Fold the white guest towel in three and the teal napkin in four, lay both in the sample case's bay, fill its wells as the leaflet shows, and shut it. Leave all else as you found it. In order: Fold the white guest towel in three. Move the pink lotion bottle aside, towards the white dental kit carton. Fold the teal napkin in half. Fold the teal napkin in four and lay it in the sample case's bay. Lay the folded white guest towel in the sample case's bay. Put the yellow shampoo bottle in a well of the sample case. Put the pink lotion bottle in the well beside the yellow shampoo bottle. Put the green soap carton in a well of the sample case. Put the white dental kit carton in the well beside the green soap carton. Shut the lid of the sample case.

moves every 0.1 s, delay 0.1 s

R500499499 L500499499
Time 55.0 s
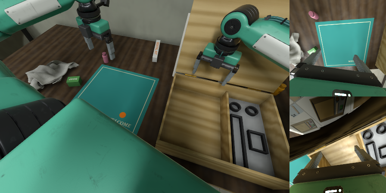C554 R569600347500600500582500443110e625557274 L458585366500600500583500444110e375551333 E534554

E490499
E465496
E431491
E401488
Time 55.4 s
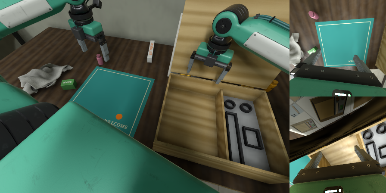C554 R560600352500600500586500450110e622557284 L448585362500600500587500451110e368551323 E530553

R501499498 E385486
E387486
E408488
E442492
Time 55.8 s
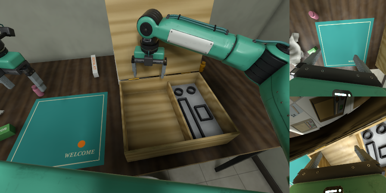C550 R501601364500600500600500494110e586558331 L396586323500600500600500495110e341552252 E503550

hold
hold
hold
hold
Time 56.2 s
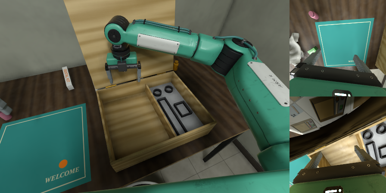C549 R482601362500600500600500509110e571559342 L384586307500600500600500510110e340553228 E494549

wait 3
R501496499e499497500 L502495499e500495501
R501490499e499492500 L502490499e500489501
R501483499e499485500 L501483499e500483501
R501478499e498481500 L501478498e500480501
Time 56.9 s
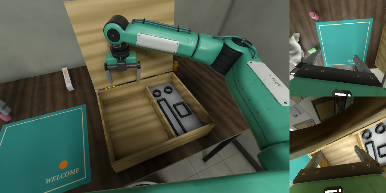C549 R481600362500600500600500509110e571558342 L384585307500600500600500510110e340552228 E494549

R501475499e498480500 L501475498e500478502
R501476499e498479500 L501476499e500477502
R501477499e499478500 L501477500e500476502
R501478499e499479500 L501478499e500476501
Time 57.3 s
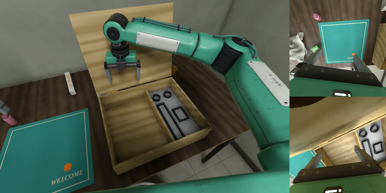C549 R481599362500600500600500509110e571559342 L384585306500600500600500510110e340553228 E494549

R501477499e499479500 L501476499e500476501
R501477499e499479500 L501476499e500477501
R501479499e499480500 L501479499e500478501
R501479499e499480500 L501479499e500478501
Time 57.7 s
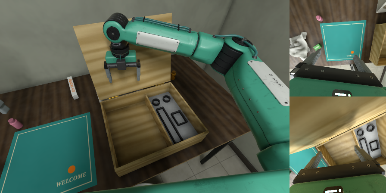C549 R481599362500600500600500509110e571559342 L384584306500600500600500510110e340553228 E494549

R501479499e499480500 L502478499e500478501
R502481499e499482500 L502480499e500480501
R502484499e499485500 L501483499e500482501
R501483499e498485500 L501483499e500482501
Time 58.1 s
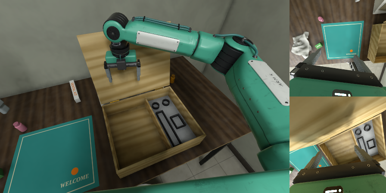C549 R481599362500600500600500509110e571558342 L384584306500600500600500510110e340552228 E494549

R501482499e498484500 L501482499e500481501
R501482499e499484500 L501482499e500481501
R501484499e499484500 L501483499e500482501
R501488499e499486500 L501487499e500484501
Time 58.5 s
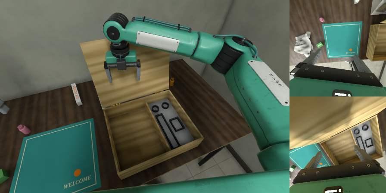C549 R481599362500600500600500509110e571559342 L384584307500600500600500510110e341553228 E494549

R501493499e499492500 Le500489500
hold
hold
L502498499
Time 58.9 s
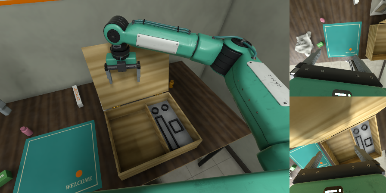C549 R481601362500600500600500509110e571559342 L384586307500600500600500510110e340552228 E494549

hold
hold
B500502500
B499507502
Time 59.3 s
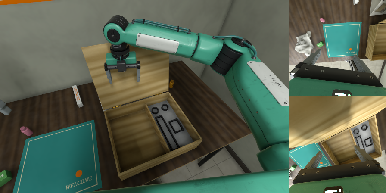C549 R481601362500600500600500509110e571558342 L384586307500600500600500510110e340552228 E494549

B497513503
B496519504
B495525505
B493530507
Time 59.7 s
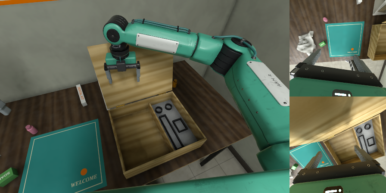C549 R481601362500600500600500509110e572558342 L383586306500600500600500510110e341552228 E494549

B492535508
B491541509
B490546510
B489550511
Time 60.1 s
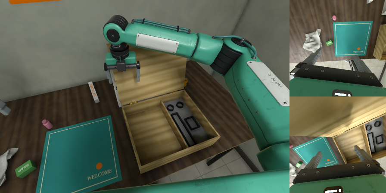C549 R481601362500600500600500509110e570558342 L383586306500600500600500510110e340552228 E494549

B489553512
B488557512
R502499499 B487560513
B486563514
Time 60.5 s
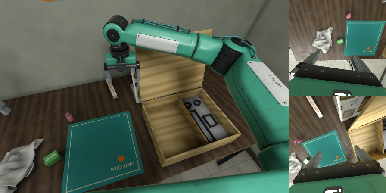C549 R481601362500600500600500509110e574558343 L384586306500600500600500510110e343552229 E494549

B485566515
B485568515
B485569515
B485570516
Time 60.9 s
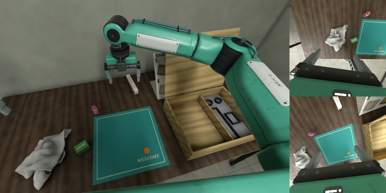C549 R481601362500600500600500509110e576558343 L384586306501600500600499510110e344552230 E494549

B484570516
B484570515
B485569515
B485568515
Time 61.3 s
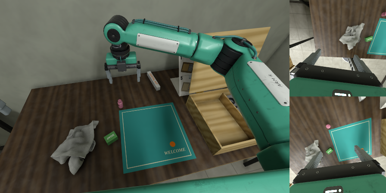C549 R481601362500600500600500509110e576558343 L384586306500600500600500510110e344552230 E494549

B485566515
B486564514
B487562514
B487559513
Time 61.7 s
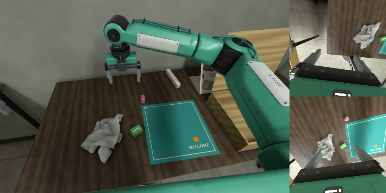C549 R482601362500600500600500509110e576558343 L384586307501600500600499510110e344552230 E494549

B488555512
B489551511
B490547511
B491542510
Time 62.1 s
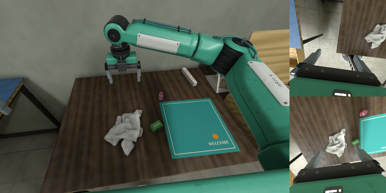C549 R482601362500600500600500509110e575558343 L384586307501600500600499510110e344552230 E494549

B492537508
B493533507
B494527506
B495521505
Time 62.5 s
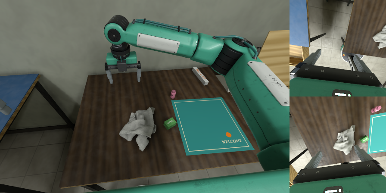C549 R482601362500600500600500509110e574558342 L384586307501600500600499510110e342552229 E494549

B497515503
B498510502
hold
hold
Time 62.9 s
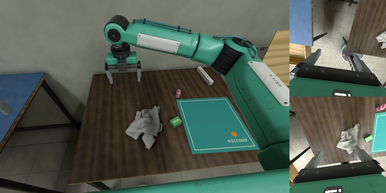C549 R482601362500600500600500509110e572558342 L384586307501600500600499510110e341552229 E494549

hold
hold
hold
hold
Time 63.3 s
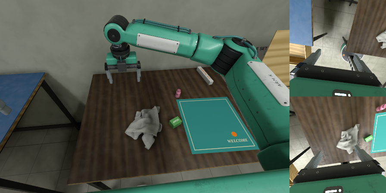C549 R481601362500600500600500509110e571558342 L384586307500600500600500510110e340552228 E494549

hold
hold
hold
R505503500500496500500 L509502502501504501500
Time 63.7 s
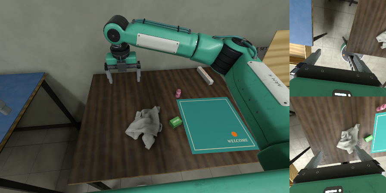C549 R481601362500600500600500509110e571558342 L384586307500600500600500510110e341552228 E494549

R509508501500492500490 L518506506501508502491
R515513503499488501500 L529510511502513503500e502481522
R520516505499484501490 L537512515503516503493e504481531
R522519506499482501500 L541514517503518503500e506479537
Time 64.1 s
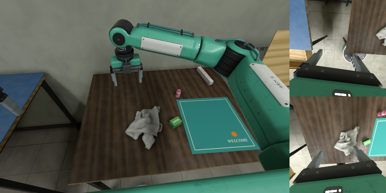C549 R486605364500600499597501523094e575561342 L393589310497600502600503495095e341547233 E494549

R521519506499482501493 L540514517503518504494e509475540
R520519505499482501500 L540514516503519504500e512475542
R520519505499482501494 L539514515503519503495e515476542
R521518505500482501500 L540514516503518503500
